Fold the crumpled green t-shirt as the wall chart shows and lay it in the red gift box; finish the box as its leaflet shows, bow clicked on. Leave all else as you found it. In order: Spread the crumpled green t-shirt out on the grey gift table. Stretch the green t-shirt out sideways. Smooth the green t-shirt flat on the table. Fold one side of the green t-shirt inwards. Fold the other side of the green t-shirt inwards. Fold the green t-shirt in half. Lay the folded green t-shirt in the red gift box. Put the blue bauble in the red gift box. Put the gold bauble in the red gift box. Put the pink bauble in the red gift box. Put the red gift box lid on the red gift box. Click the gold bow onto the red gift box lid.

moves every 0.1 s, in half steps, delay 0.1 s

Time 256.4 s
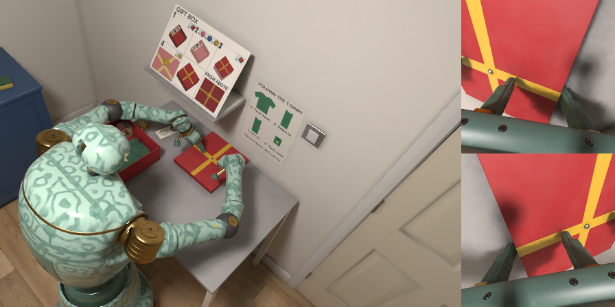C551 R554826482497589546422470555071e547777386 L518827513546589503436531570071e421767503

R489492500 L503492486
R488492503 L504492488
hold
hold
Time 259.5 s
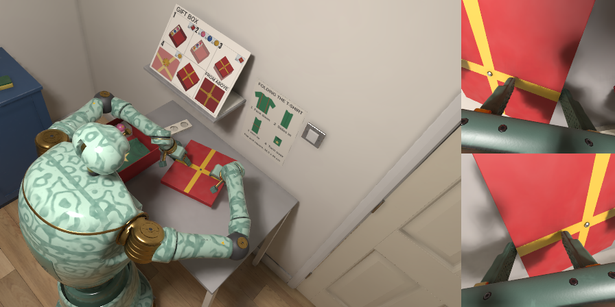C551 R543813460485589543410470530071e555772365 L501813478543589516418531549071e415760507

R484484493501486504500 L492484469499492498500
R484482493501488504500 L491484467499490498500
R484482493503488503500 L494484468499490498500
R483484494503486503500 L492484469499490498500
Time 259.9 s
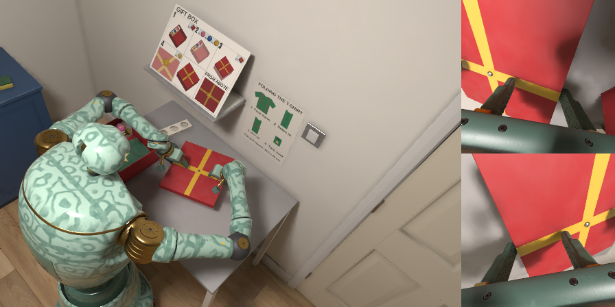C551 R542810458481589542407470522071e555771364 L498810472541589520414530541071e418758506

R483484496501486504500 L492484469499490496500
R485482495501486504500 L494484470499490496500
R483484496501486504500 L494484470499490498500
R483484496501486504500 L494484470499490498500
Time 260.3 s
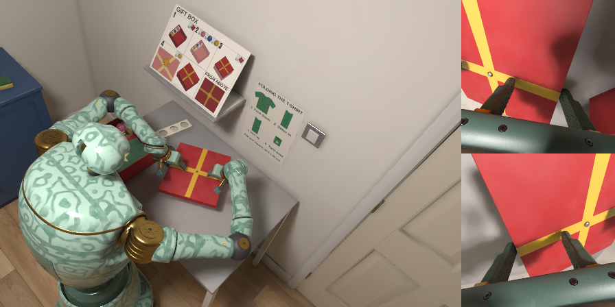C551 R540807456477589540406470513071e556770364 L496807466539589523411531533071e422755505

R483484494501486504500 L494484470499490498500
R483484496501486504500 L494484470501488497500
R483484496501484504500 L495484472500488496500
R481482497501484504500 L495484472499490496500
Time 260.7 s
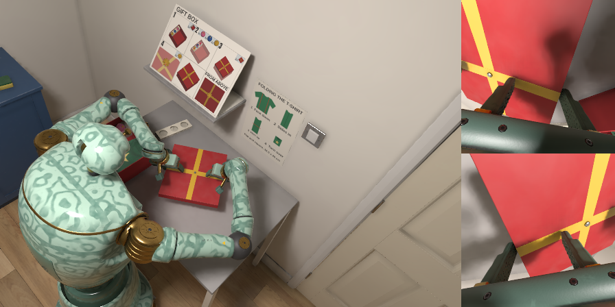C551 R539804455473589538405470503071e556768364 L493804460537589527408531524071e428752502

R482482499501486504500 L495482472499488498500
R481484497501486504500 L498482473501488497500
R481484497501484504500 L498484473500488496500
R482484499501484502500 L495484472499488496500
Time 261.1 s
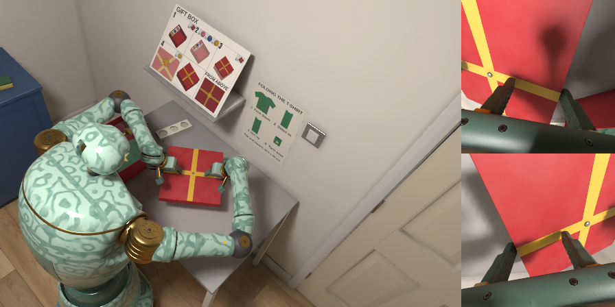C551 R537800454470589535405470493071e556767366 L491801455533589531406531514071e433749499

R480484499501486504500 L497484475499488498500
R482486499501486504500 L499486477501490497500
R485488500500488504500 L501488480500492496500
R485490500500490504500 L501492487500494496500
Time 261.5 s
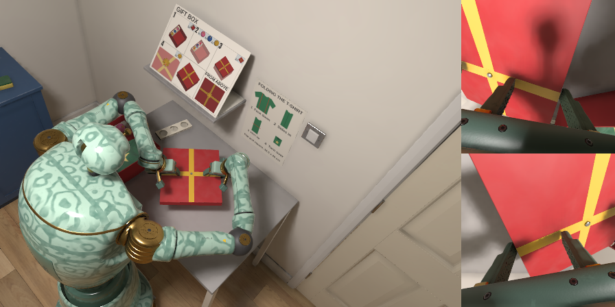C551 R535798454466589532406470485071e556766367 L490798450530589534405530505071e438747495

R485494500 L503494492
hold
hold
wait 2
R491496499
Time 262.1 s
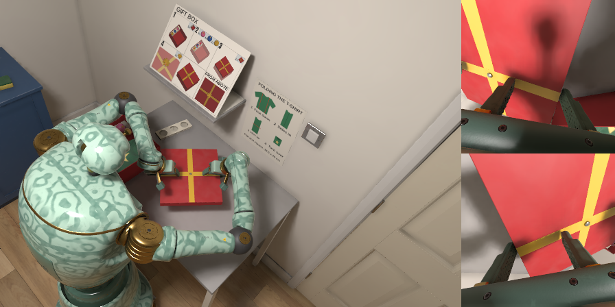C551 R535797454466589531406470483071e556766368 L489798449530589534405530504071e439746495

hold
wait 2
L504496500
R490500497 L505496502
R490500496 L506496504
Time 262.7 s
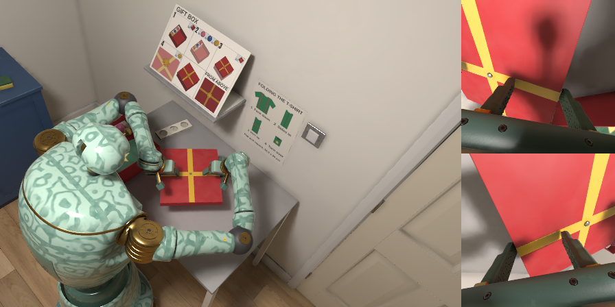C551 R535797454466589531406470483071e556766367 L489798449530589534405531504071e439746495

R491500495 L506496504
L505496502
hold
R491498499501498502500
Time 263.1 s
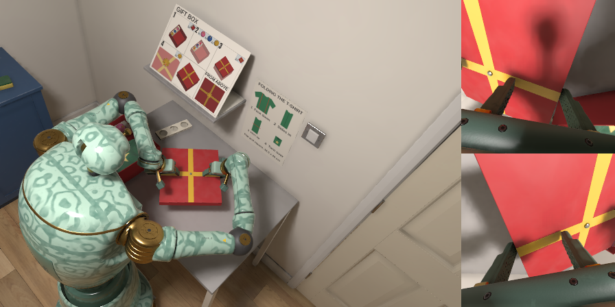C551 R535798453466589531406470483071e556766367 L489797450530589534405531504071e438746495

hold
hold
hold
B500500502
B499500505
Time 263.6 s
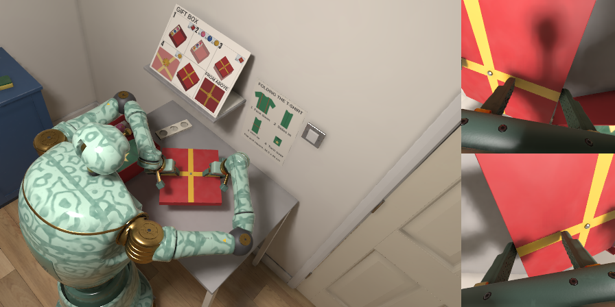C551 R535798453466589531406470483071e556766367 L489797450530589534405531504071e438746495

R489498500 B498500508
B498501510
B498501512
B497500514
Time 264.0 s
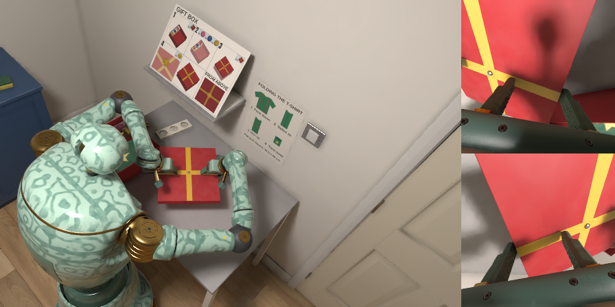C551 R531798456465589530407470480071e556766371 L486797452529589535405531501071e434746495

B497500515
B497501515
B496501516
B496501517
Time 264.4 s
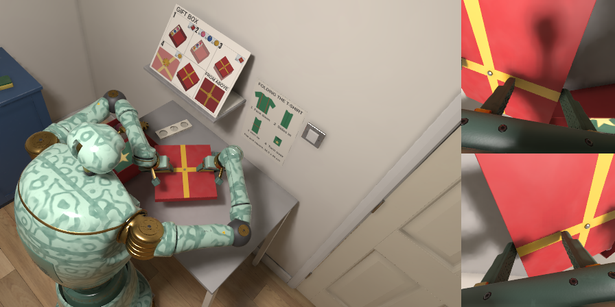C551 R526798460464589528408470475071e555766376 L481797454527589537405531497071e427746495

B497501516
B497500515
B497500514
B497501513
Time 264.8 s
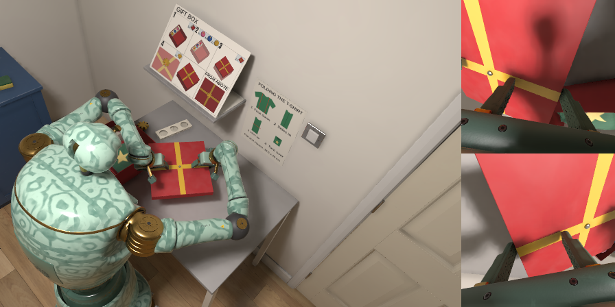C551 R521798464463589527409470471071e553766382 L476797456525589538405530492071e420746494

B498501510
B499500508
B499500506
B499500504
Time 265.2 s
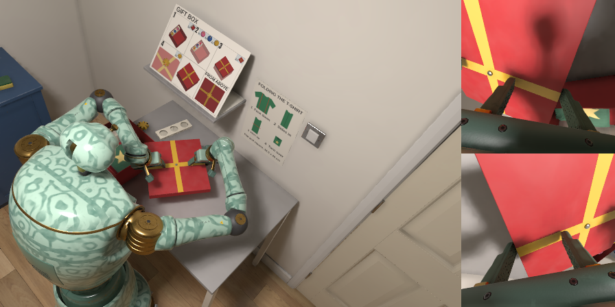C551 R518798467462589526410470469071e553766385 L474797457524589539405530489071e416746494

hold
B500500502
B499500504
B498500507
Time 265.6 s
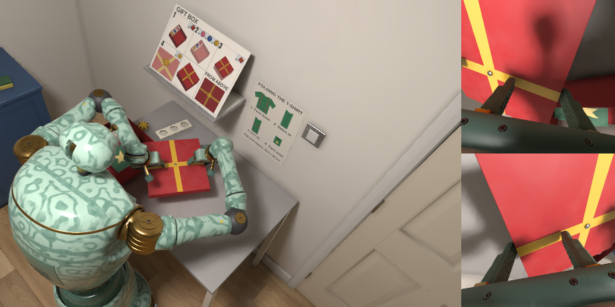C551 R517798467462589525410470468071e552766386 L473797457524589539405530489071e415746493

B498501509
B498501511
B497501513
B497500515
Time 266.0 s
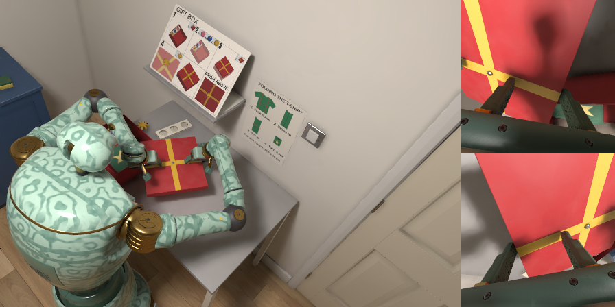C551 R513798470461589524411470465071e551766390 L469797458523589540406530485071e410746493

B497500516
B497501516
B497501516
B497501516
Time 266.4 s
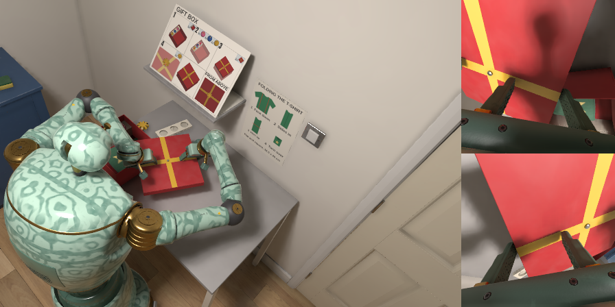C551 R507798474460589522413470460071e549766395 L464797460521589541407531481071e403746491

B496501516
B497500514
B498500512
B498501510
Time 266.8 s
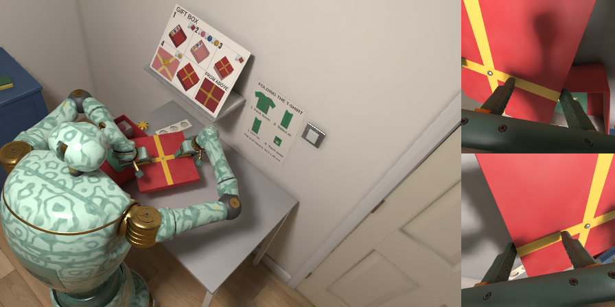C551 R502798477459589520415470457071e547766400 L459797461519589542408531477071e397746489

L505498502 B498501509
B498500506
B499500503
B500500502
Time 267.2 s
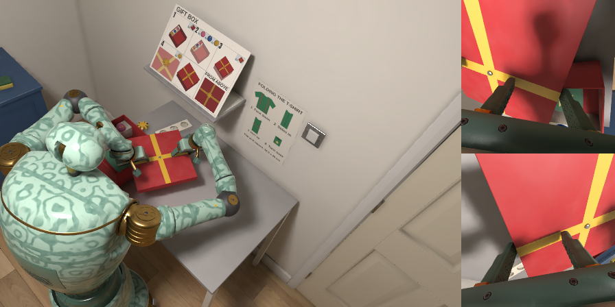C551 R499798478458589520416470455071e546766402 L457797461518589542408531475071e394746489

B500500503
B499500505
B498500508
B498501511
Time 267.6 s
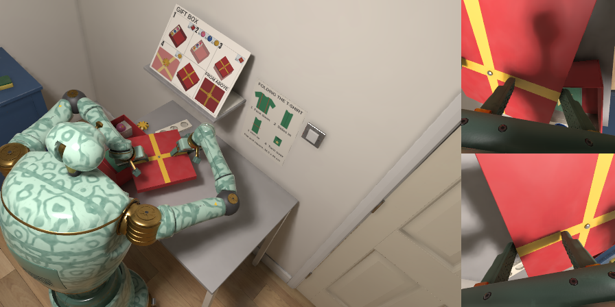C551 R497798479458589519417470454071e545766404 L455797461517589542409531473071e392746488

B497501513
B497500514
B497500515
B497501516
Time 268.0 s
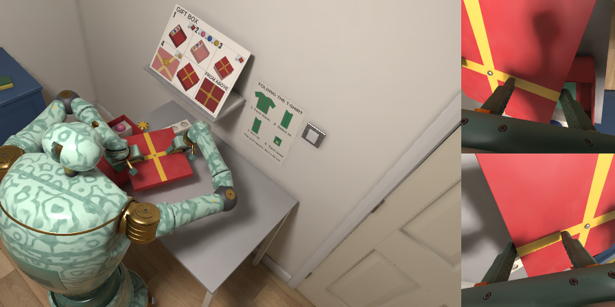C551 R492798481457589517419470450071e543766408 L450797462516589543410531470071e386746486

B497501516
B497501515
B497501513
B497500511
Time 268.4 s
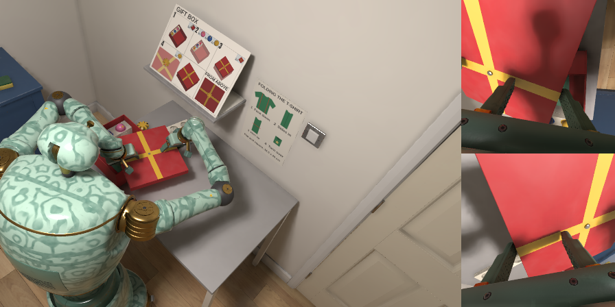C551 R485798484457589515421470446071e540766413 L445797462514589544411531465071e380746483

B498500509
B499500507
B499500504
hold
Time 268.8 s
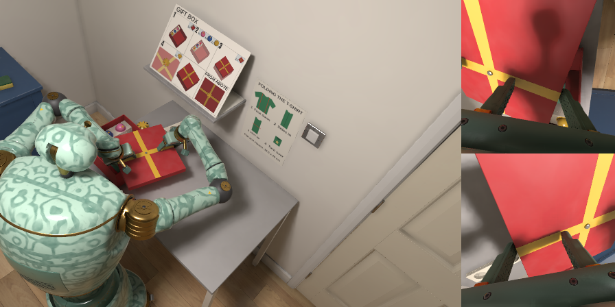C551 R483798485456589514422470445071e539766415 L443797463513589544412531463071e377746482

B501500502
B501500505
B501499507
B502499509
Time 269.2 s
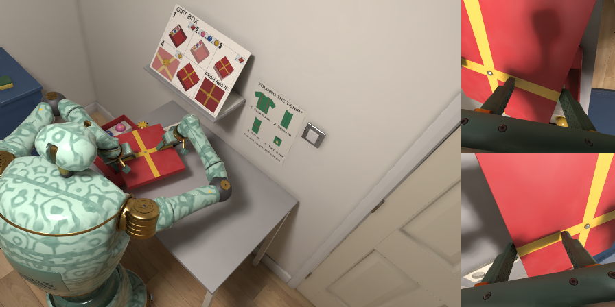C551 R481798486456589513423470444071e538766417 L442797463512589544413531462071e376746482

B502499511
B502498513
B503498515
B503498516
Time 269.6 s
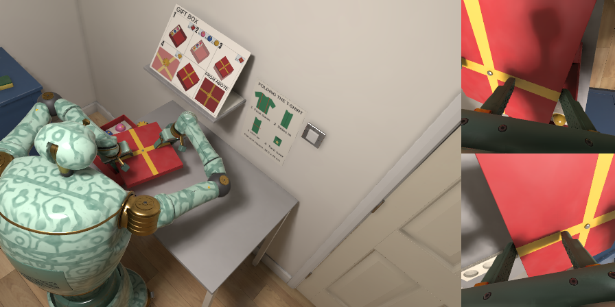C551 R477798489455589512425470441071e537766423 L439797465510589545414531459071e372746481

B503498516
B503498516
B503498516
B503498516
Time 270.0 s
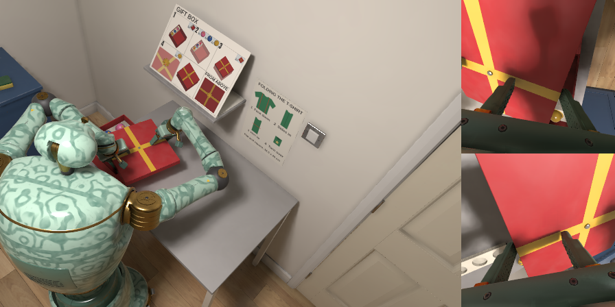C551 R472798493455589509428470437071e535766431 L435797468508589545416531455071e368746480

B503498515
B503498513
B502498512
B501499510
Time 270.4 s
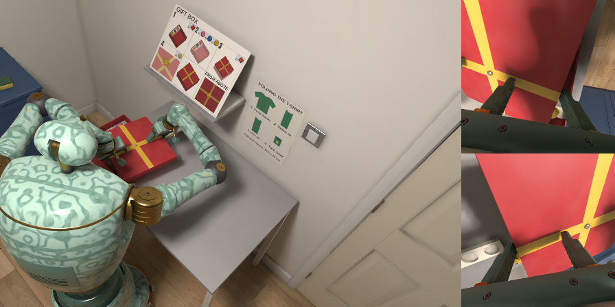C551 R468798497455589508431470434071e534766437 L432797469506589545418531451071e364746479

B501499508
B501499506
hold
hold
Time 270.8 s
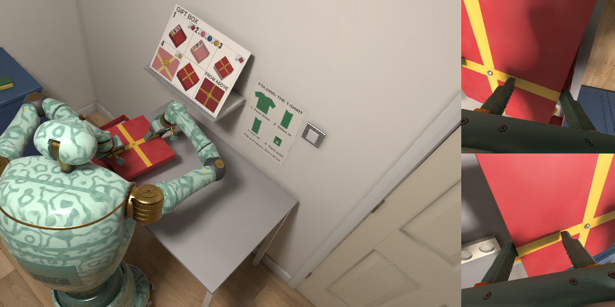C551 R466798498454589507432470433071e533766439 L430797470505589545419531450071e363746478

B501500502
B501500505
B501499507
B502499508
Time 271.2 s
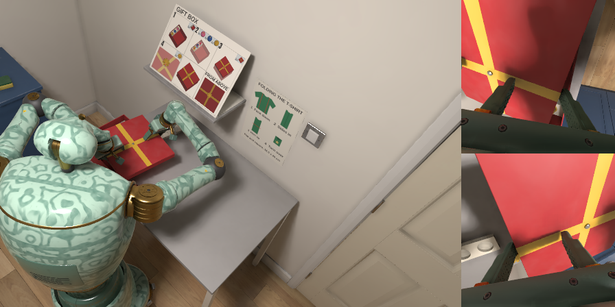C551 R464798499454589506433470432071e532766441 L429797471505589545420531449071e361746478

B502499510
B502499512
B503498514
B503498515
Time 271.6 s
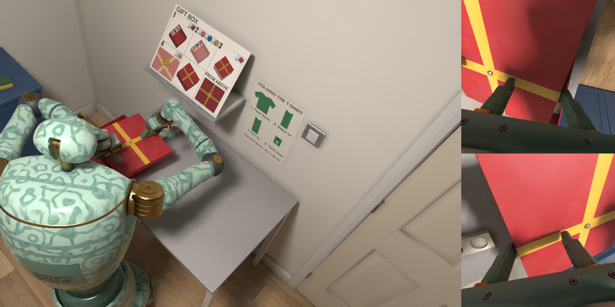C551 R460798502454589505436470429071e530766446 L426797472503589546422531446071e358746477

B503498516
B503498516
B503498517
B503498517
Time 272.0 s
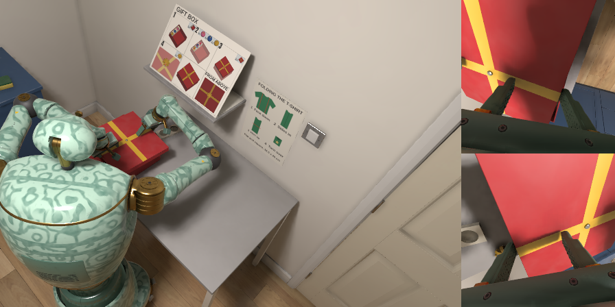C551 R455798505454589502439470426071e527766453 L422797474501589546425531442071e354746475

B503498516
B503498515
B502498514
B502498512
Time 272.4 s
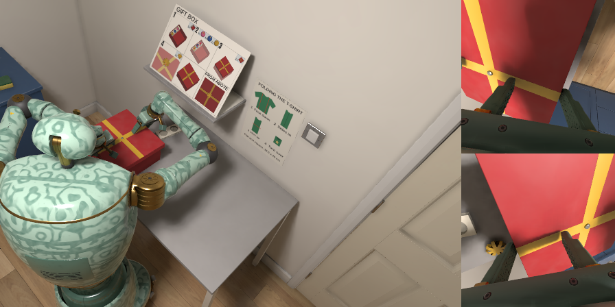C551 R449798508454589500443470423071e524766460 L418797475499589546428531438071e350746473

B502499511
B502499509
B501499507
B501499505
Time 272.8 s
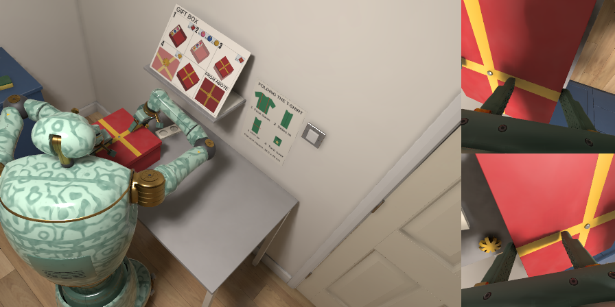C551 R446798510454589499445470422071e522766463 L416797476497589546429531436071e347746472

hold
hold
B500500501
hold
hold
